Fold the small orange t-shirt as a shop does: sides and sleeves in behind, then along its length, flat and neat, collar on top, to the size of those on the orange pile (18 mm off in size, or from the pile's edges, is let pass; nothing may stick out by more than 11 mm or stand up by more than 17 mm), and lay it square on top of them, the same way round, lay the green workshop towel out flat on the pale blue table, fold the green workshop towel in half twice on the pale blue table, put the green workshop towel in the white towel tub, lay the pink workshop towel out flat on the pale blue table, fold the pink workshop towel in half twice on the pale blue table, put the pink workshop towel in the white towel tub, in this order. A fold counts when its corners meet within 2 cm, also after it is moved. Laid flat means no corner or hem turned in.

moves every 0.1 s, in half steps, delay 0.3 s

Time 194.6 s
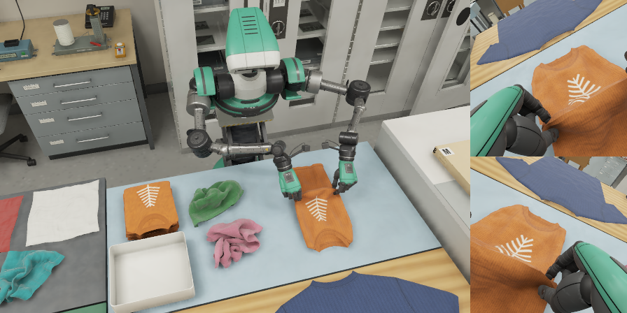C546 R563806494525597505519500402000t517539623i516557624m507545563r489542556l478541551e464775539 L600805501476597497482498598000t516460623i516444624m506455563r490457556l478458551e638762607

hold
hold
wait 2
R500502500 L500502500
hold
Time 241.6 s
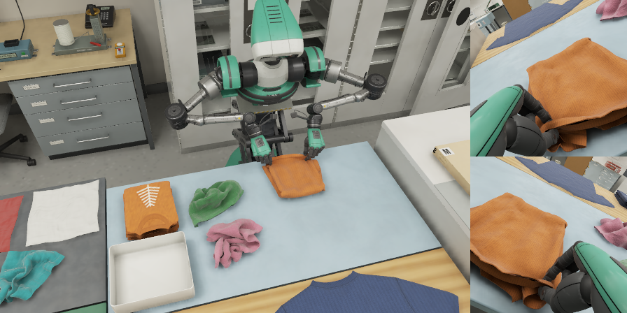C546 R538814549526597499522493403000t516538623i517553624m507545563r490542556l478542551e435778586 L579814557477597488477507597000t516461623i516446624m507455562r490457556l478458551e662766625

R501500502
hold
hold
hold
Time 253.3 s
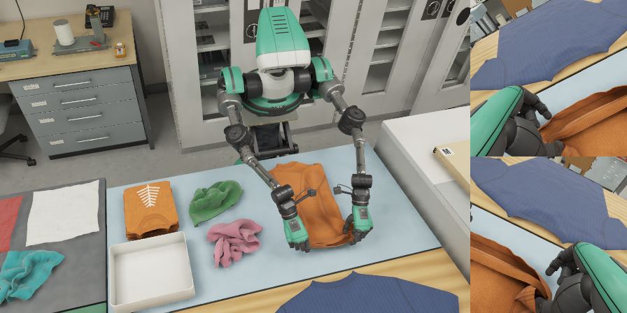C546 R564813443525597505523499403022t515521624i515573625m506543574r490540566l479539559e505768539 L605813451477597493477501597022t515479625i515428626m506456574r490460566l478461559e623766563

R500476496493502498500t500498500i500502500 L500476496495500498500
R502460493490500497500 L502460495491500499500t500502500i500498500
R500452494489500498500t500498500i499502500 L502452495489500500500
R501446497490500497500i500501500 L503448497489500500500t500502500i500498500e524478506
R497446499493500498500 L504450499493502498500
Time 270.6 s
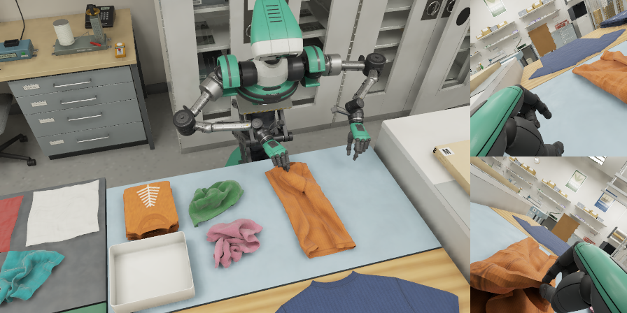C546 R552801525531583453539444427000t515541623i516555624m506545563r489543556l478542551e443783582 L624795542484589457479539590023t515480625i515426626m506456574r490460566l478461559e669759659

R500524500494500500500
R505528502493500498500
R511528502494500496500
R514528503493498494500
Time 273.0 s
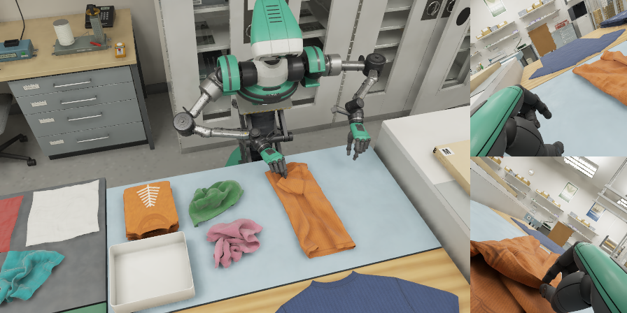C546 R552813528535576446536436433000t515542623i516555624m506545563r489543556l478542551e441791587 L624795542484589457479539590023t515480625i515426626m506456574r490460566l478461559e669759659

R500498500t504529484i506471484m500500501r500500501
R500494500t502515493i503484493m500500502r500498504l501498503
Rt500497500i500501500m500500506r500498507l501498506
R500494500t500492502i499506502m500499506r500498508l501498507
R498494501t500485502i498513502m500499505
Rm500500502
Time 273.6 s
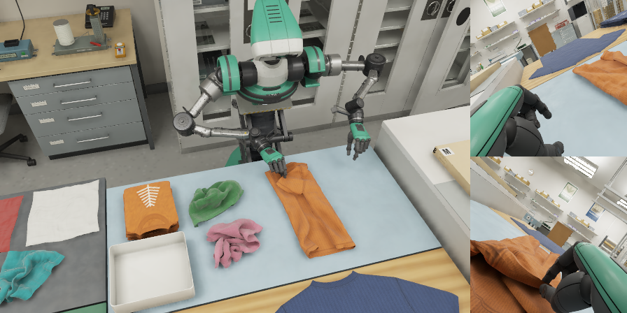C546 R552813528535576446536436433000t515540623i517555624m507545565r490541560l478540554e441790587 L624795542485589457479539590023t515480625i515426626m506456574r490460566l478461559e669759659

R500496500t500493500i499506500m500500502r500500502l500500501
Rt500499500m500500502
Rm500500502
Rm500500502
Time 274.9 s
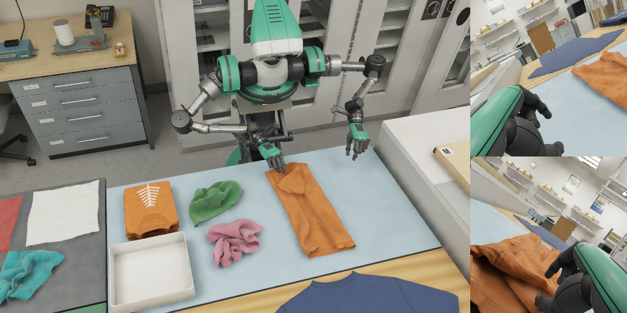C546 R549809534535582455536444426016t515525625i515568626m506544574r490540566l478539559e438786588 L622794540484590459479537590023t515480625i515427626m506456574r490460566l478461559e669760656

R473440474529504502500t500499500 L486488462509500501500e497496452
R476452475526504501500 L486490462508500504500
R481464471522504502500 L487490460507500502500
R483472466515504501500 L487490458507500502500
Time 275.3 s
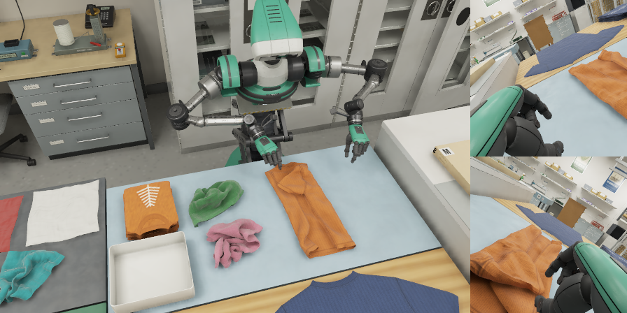C546 R543798531532590470536460416018t515524625i515570626m506544574r490540566l478539559e436776585 L619792534483592465478531592022t515479625i515427626m506456574r490460566l478461559e668760646

R487476458511504500500t500499500i500501500 L488490455507500502500
R488480451511504500500 L487492454507500502500
R492482443511504502500 L488492451507500502500
R492484437511504502500 L488492449507500502500
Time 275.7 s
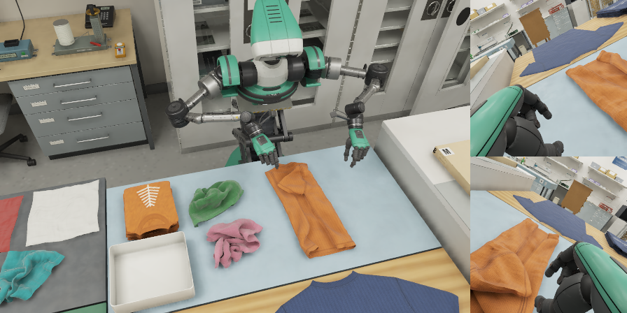C546 R540792525531593481533470411019t515523625i515570626m506544574r490540566l478539559e437772583 L616790526482594470478526594022t515479625i515427626m506456574r490460566l478461559e666760636

R495486429509504501500 L489492447507500502500t500499500i500501500
R498488424509504501500e535490472 L488492445507500502500
R499490423509504501500e538490471 L488492445505500502500
R500492425509504501500e542490470 L489494447504500500500
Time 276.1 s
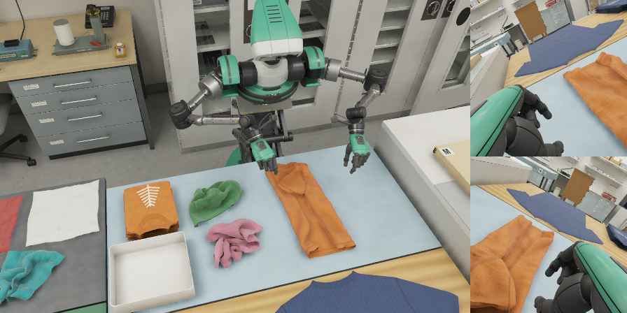C546 R538789513529595487531478408020t515523625i515571626m506544574r490540566l478539559e442771578 L614789516480595475478520595022t515479625i515427626m506456574r490460566l478461559e662760625

R502498435506504500500e539496473 L492496454504500500500
R504498447504504500500e533494479 L495496463504498500500
R503498467 L496496478
R501496487500502500500 L497496491
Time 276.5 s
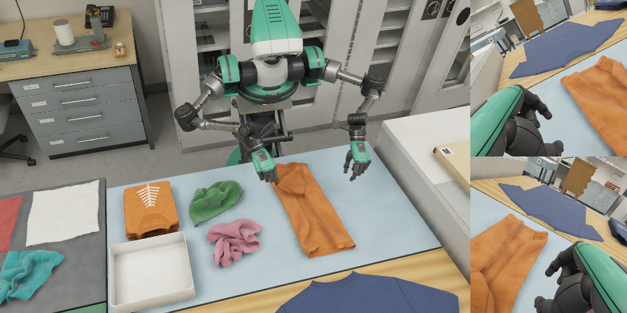C546 R538788498528596493529484406020t515523625i515571626m506544574r490540566l478539559e450769572 L612788505480596480478516596021t515478625i516428626m506456574r490460566l478461559e656759614

hold
hold
hold
hold
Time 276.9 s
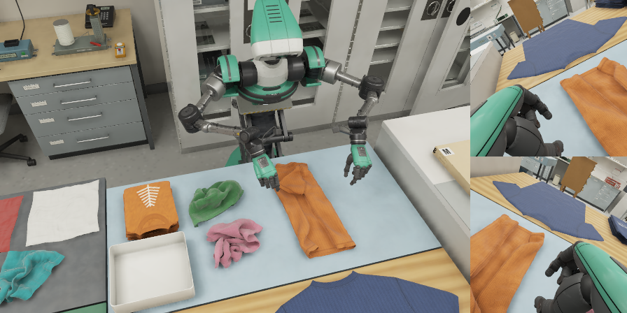C546 R538788494528596494528485405020t515523625i515571626m506544574r490540566l478539559e453769571 L611788502479596480477515596021t515478625i516428626m506456574r490460566l478461559e654759612

B504500500
B510500500
L502500499 B517500500
B524500500
B529500500
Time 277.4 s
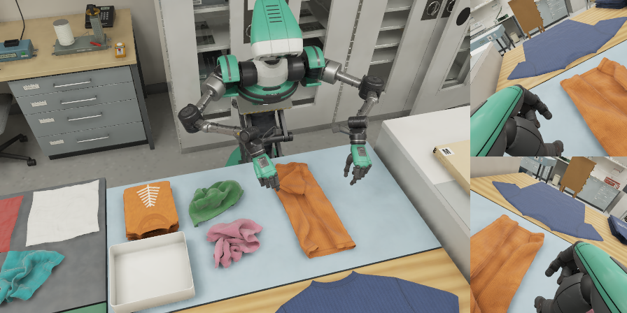C546 R539788493528596493528485405020t515523625i515571626m506544574r490540566l478539559e453769569 L611787502479596480477515596021t515478625i516428626m506456574r490460566l478461559e654759610

B533500500
B534500500
B535500500
B533500500
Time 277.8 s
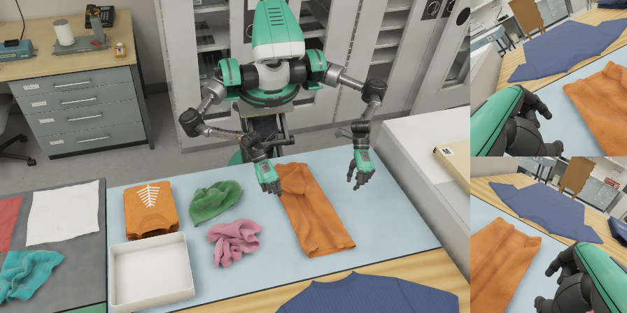C546 R541788483528596493528485405020t515523625i515571626m506544574r490540566l478539559e455769559 L613788492479596480477515596021t515478625i516428626m506456574r490460566l478461559e656759600

B530500500
B525500500
B518500500
B511500500
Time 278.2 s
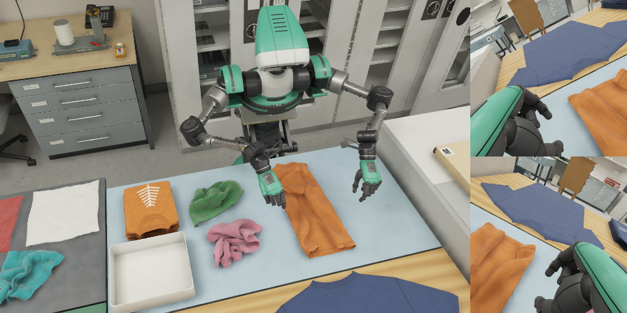C546 R543788470528596493528485405020t515523625i515571626m506544574r490540566l478539559e458769546 L616788478479596480477515596021t515478625i516428626m506456574r490460566l478461559e659759587

hold
hold
L499498503
hold
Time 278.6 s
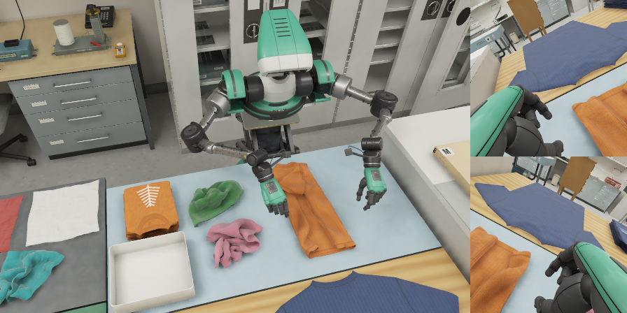C546 R545788463528596494528485405020t515523625i515571626m506544574r490540566l478539559e459769540 L617788472479596481477515596021t515478625i516428626m506456574r490460566l478461559e660759581

hold
hold
hold
hold
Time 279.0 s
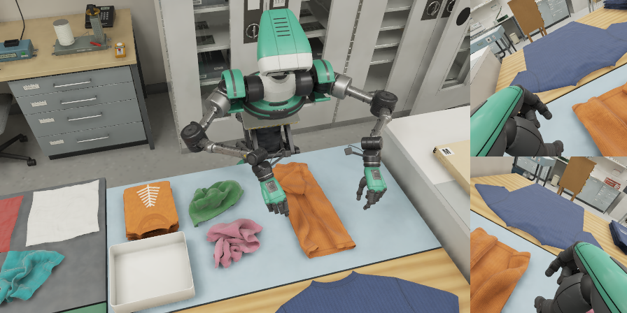C546 R544788464528596493528485405020t515523625i515571626m506544574r490540566l478539559e459769541 L617788472479596480477515596021t515478625i516428626m506456574r490460566l478461559e660759582

R500502500e502510499 L500502500e499510498
R500520500e511544496 L499520498e497552492
R501542497503500501500e518586491 L499544498503500501500e494596485
R501560497e523610487 L499562498e492624479
R500562496e521614488 L501564497502500499500e491626480
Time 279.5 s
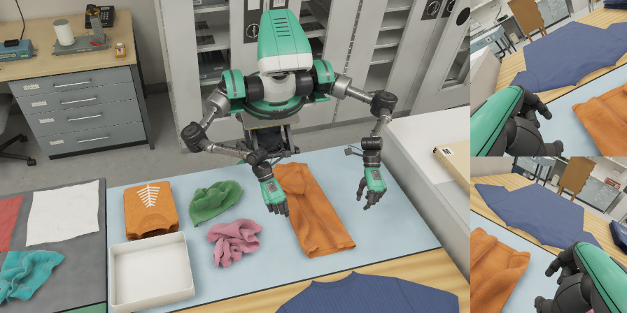C546 R544788463528596493528485405020t515523625i515571626m506544574r490540566l478539559e459772540 L617788472479596480477515596021t515478625i516428626m506456574r490460566l478461559e659762581

R509508497e497490499 L504512500
L504510499502500499500
L504508499
R504498499
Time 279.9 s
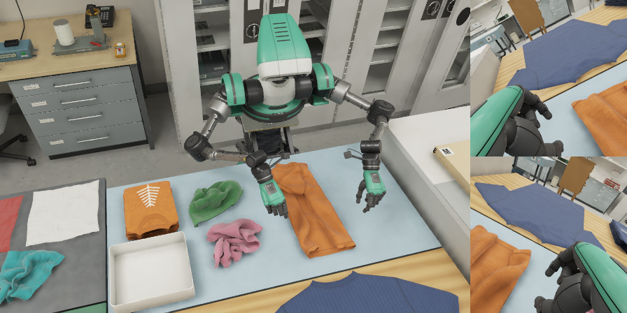C546 R544789464529595491528483405020t515523625i515571626m506544574r490540566l478539559e462782540 L617791472480596480477515596021t515478625i516428626m506456574r490460566l478461559e659770580

hold
L503504497
L503504497e503492501
Le503486503
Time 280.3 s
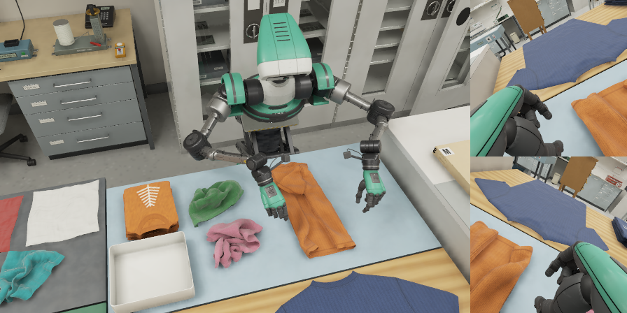C546 R544794464528596494528486405020t515523625i515571626m506544574r490540566l478539559e461779540 L618792472480596480477515596021t515478625i516428626m506456574r490460566l478461559e659770580

hold
hold
hold
L501500502
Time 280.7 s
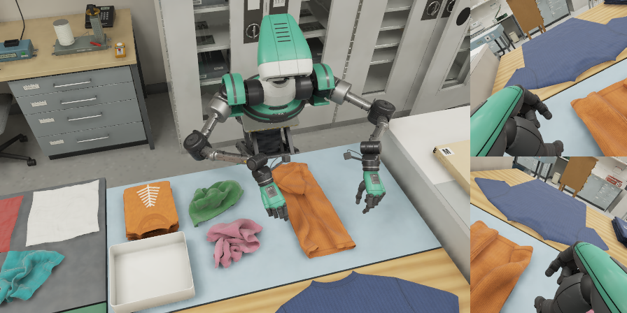C546 R545794463527596494528487405020t515523625i515571626m506544574r490540566l478539559e461779539 L618793471480596481477514596021t515478625i516428626m506456574r490460566l478461559e660768580

hold
L500500500
Le503480501
Le506462504
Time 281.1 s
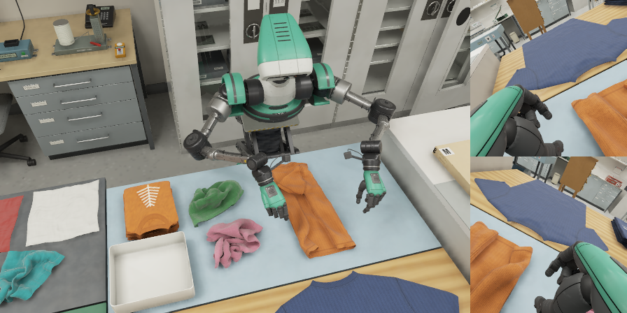C546 R545794463527596494528486405020t515523625i515571626m506544574r490540566l478539559e461779540 L618792472480596481477515596021t515478625i516428626m506456574r490460566l478461559e660768580

Le507452506
L500500500e504454505
Le502454506
Le500456504
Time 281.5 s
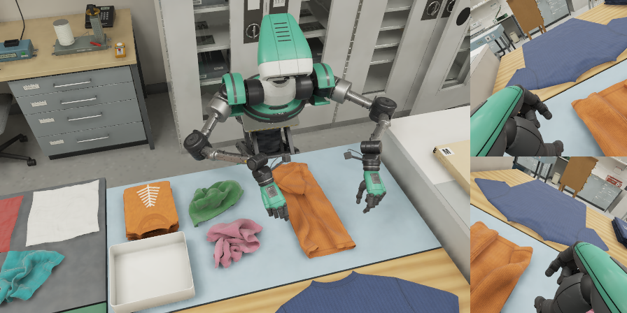C546 R545794463527596494528486405020t515523625i515571626m506544574r490540566l478539559e461779540 L618792472480596481477515596021t515478625i516428626m506456574r490460566l478461559e660762581

Le497454503
L501498502
hold
hold
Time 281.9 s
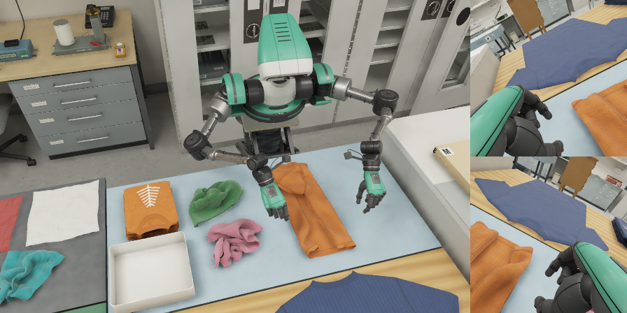C546 R545794463528596494528486405020t515523625i515571626m506544574r490540566l478539559e461779540 L618792472480596481477514596021t515478625i516428626m506456574r490460566l478461559e660753582

hold
L500500500
hold
B501500500
B506500500
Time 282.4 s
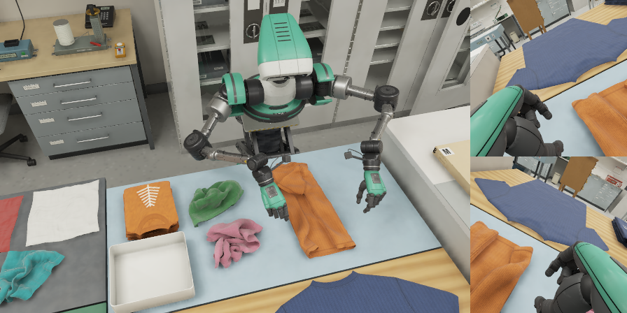C546 R545794463527596494528486405020t515523625i515571626m506544574r490540566l478539559e461779540 L618792472480596481477514596021t515478625i516428626m506456574r490460566l478461559e660752582

B513500500
B518500500
B516500500
hold
hold
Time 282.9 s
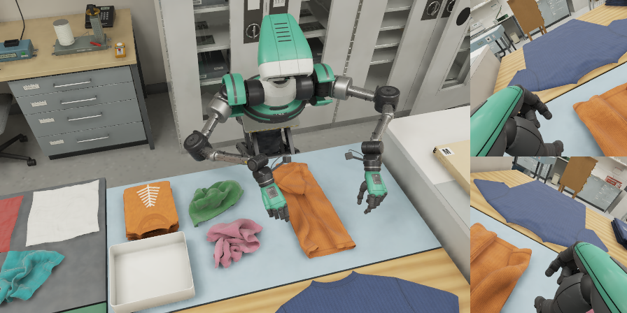C546 R545793459528596494528486405020t515523625i515571626m506544574r490540566l478539559e462779536 L619792468480596481477515596021t515478625i516428626m506456574r490460566l478461559e661752578

hold
hold
hold
hold
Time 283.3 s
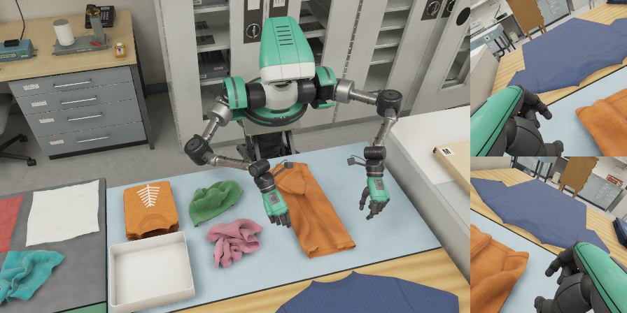C546 R546793457528596494528486405020t515523625i515571626m506544574r490540566l478539559e462779533 L619792466480596481477514596021t515478625i516428626m506456574r490460566l478461559e662752576

hold
hold
hold
hold
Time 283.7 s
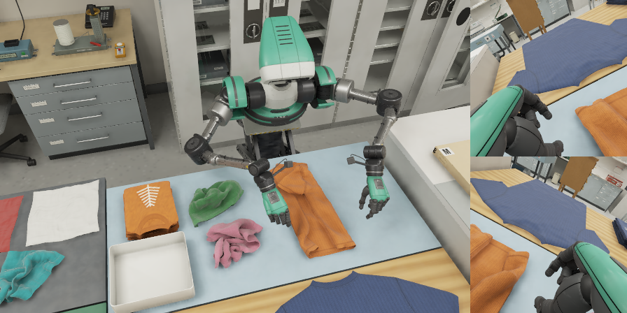C546 R546794457527596494528486405020t515523625i515571626m506544574r490540566l478539559e462779534 L619792466480596481477514596021t515478625i516428626m506456574r490460566l478461559e662752576

hold
R509500495502500499500
R517502489t500499500 L500498500501500502500
R528504483504500500500 L499500496503500503500
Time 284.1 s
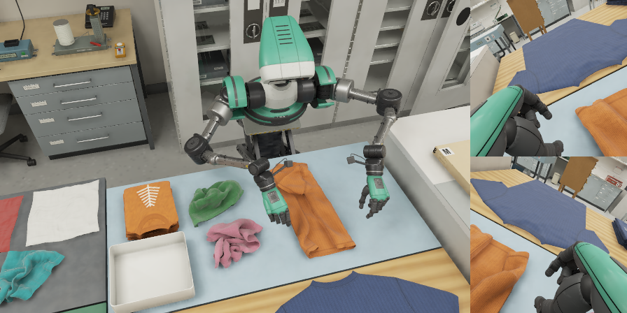C546 R546794457527596494528486405020t515523625i515571626m506544574r490540566l478539559e462779534 L619792466480596481477514596021t515478625i516428626m506456574r490460566l478461559e662752576

R535508479506500500500 L497502492504500505500
R542512474508500499500 L496504489504502505500
R545516473508500499500 L495504487504502505500
R545516473508500499500 L494504483504500505500
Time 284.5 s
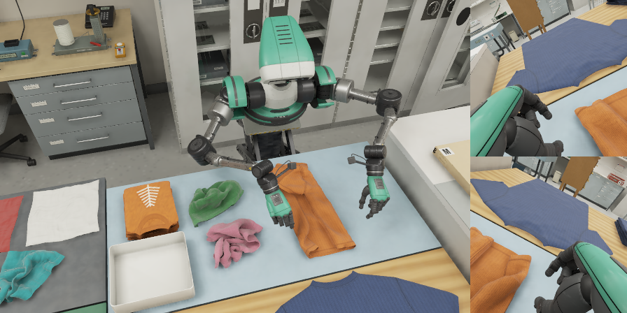C546 R551795454528596497528489405021t515522624i515571626m506544574r490540566l478539559e468779531 L619792465478596483477512596021t515478625i516428626m506456574r490460566l478461559e661752575

R545518471508498499500 L493506481504500505500
R543520471508498499500 L492510477506500504500
R541524472508500499500 L491512476506500504500
R539524473509500501500 L490512474505500502500
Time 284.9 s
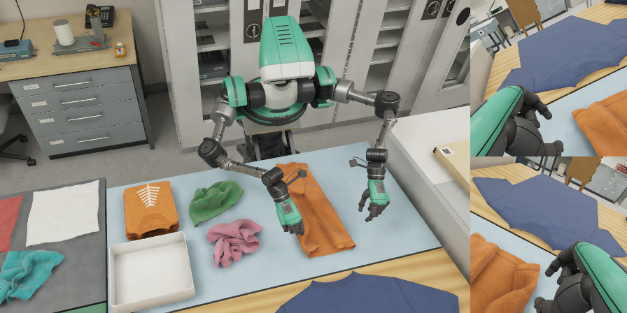C546 R560798449528596504529495404021t515522624i515571626m506544574r490540566l478539559e480778527 L618793462475596486477508597021t515478625i516428626m506456574r490460566l478461559e658753572

R537526474507500502500 L492516473505500502500t500499500i500501500
R535528479507498502500 L491522469505500502500
R529528481507498502500 L488528468505500502500
R522522483 L490524472504500500500
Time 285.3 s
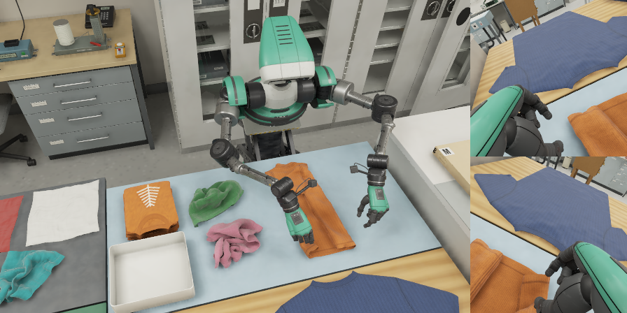C546 R568803443528596510529502404021t515522624i515571626m506544574r490540566l478539559e493775525 L616796457473596490477504597021t515478625i516428626m506456574r490460566l478461559e654754566

R515516488503498501500 L492520479503500501500
R507508495 L496510489
L497502497500500500500
hold
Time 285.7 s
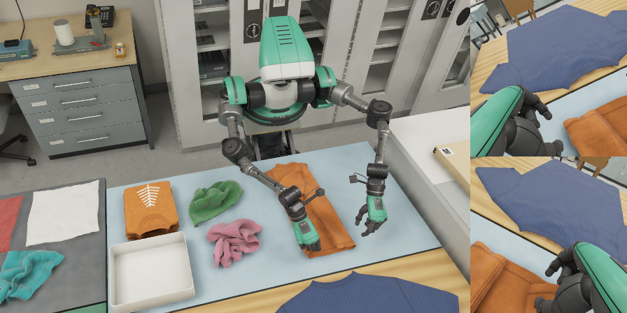C546 R572808440527595514531506405021t515522624i515571626m506544574r490540566l478539559e503773525 L614801451471596493477500597020t515478625i516428626m506456574r490460566l478461559e647757561

L501498502
hold
R500502500
R500506500
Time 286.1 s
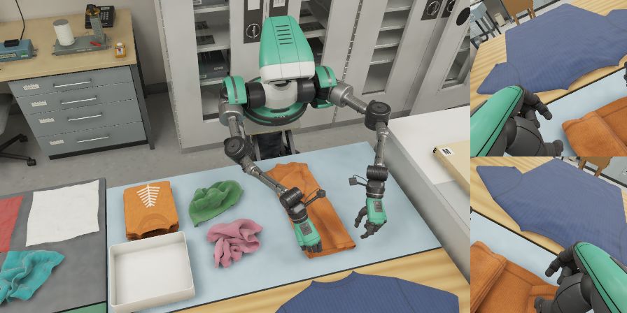C546 R573808440526595514531506405021t515522624i515571626m506544574r490540566l478539559e504772525 L613802451471596493477500597020t515478625i516428626m506456574r490460566l478461559e647757560

R500510500
R499516498500502500500
R501520497
R501522497
R501516497
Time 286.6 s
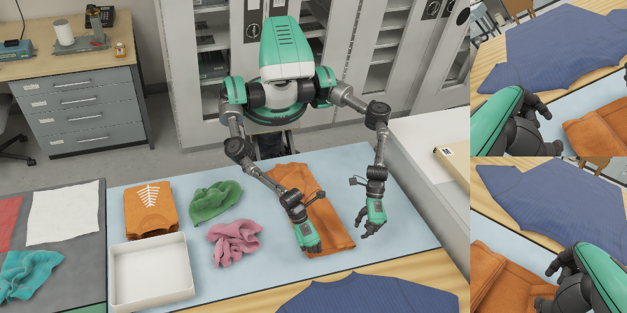C546 R573810440526595514531506405021t515522624i515571626m506544574r490540566l478539559e504773525 L613802451471596493477500597020t515478625i516428626m506456574r490460566l478461559e647757560

R499512498
R499508498
hold
hold
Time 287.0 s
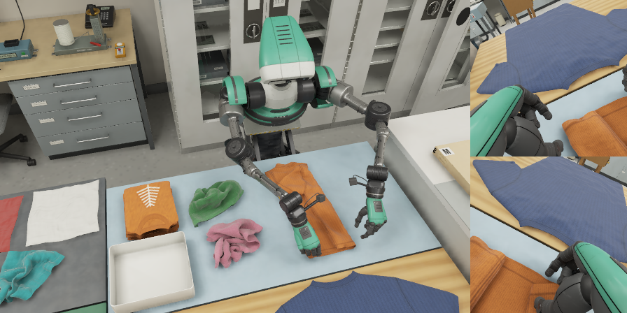C546 R573814439526595514530506405021t515522624i515571626m506544574r490540566l478539559e505774526 L614802451471596493477500597020t515478625i516428626m506456574r490460566l478461559e647757560

hold
Rt500502500i500499500
hold
Ri500498500
Rt501509498i501490498m500500499r500500499l501500499
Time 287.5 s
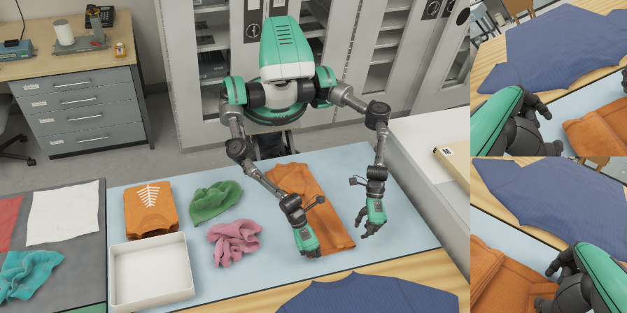C546 R573815439526595514530506405019t515523624i515571626m506544574r490540566l478539559e506774526 L614802451471596493477500597020t515478625i516428626m506456574r490460566l478461559e647757560

Rt500502500i500497500m499500500r501500500l501500500
Rt500507499i500493499m500500499r500500499
Rt499499501i499501501m500500501r500500501l500500501
Rt500505499i500494499m500499500r500500499l500499500
Rt501514496i502486495m500500497r500500497l500500498
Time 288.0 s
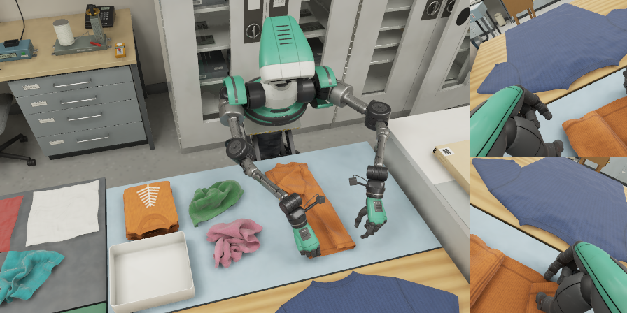C546 R573815439526595514530506405011t515528624i516565625m506544574r490540566l479539559e506774526 L614802451471596493477500597020t515478625i516428626m506456574r490460566l478461559e647757560

Rt500501500i500499500m500501500r500499500l501500500
Rt501507498i501494498m500500499r500500499l500500499
Rt502518493i503483493m500500498r500501498l500501498
Rt504530486i506471485m500500497r500500497l500500497
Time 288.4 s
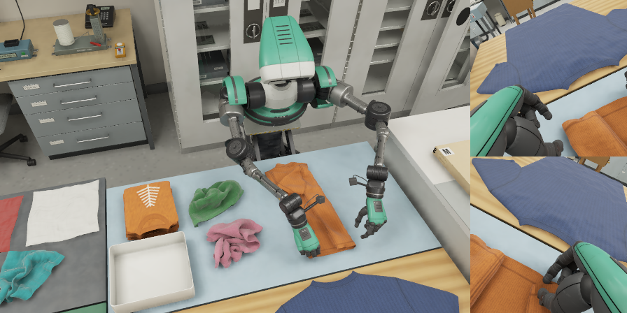C546 R573815439526595514530506405000t515537622i517555623m506544572r490540564l479539558e506774526 L614802451471596493477500597020t515478625i516428626m506456574r490460566l478461559e647757560

Rt503524489i505477488m500500497r500500497l501501498
Rt503526487i505475486m500500497r500500497l501501498
Rt504522489i505479488m500500497r500500497l500501498
Rt505526486i505475485m500500497r500500497l500500498
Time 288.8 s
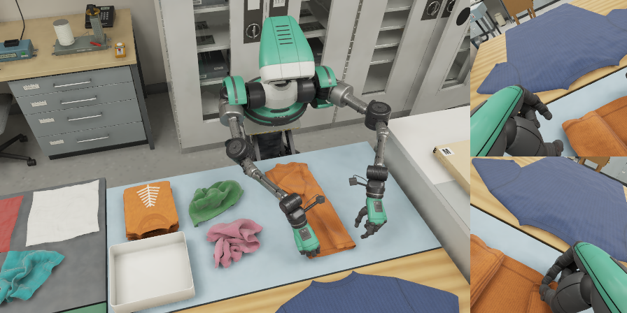C546 R573815439526595514530506405000t515542621i517550622m506544570r490540562l479540556e506774526 L614802451471596493477500597020t515478625i516428626m506456574r490460566l478461559e647757560

Rt505528485i505474484m500500497r500501497l500500498
Ri506473484m500500497l500501498
Rm500500497l500501498
Rt506528485i505472483m500501498r499501499
